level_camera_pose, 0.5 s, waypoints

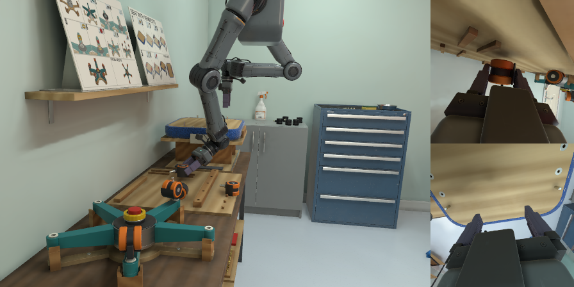R 66 162 1940, 0 100 0, 14 0 99, 94. L -122 416 1511, -73 58 -36, 44 -1 -90, 54. Base. Camera 474, 1 19 98, 100 -3 0
R516541735500600500514500599094 L469604628427558464544499410054 B500500500

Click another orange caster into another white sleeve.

L456585630427557463544500410044
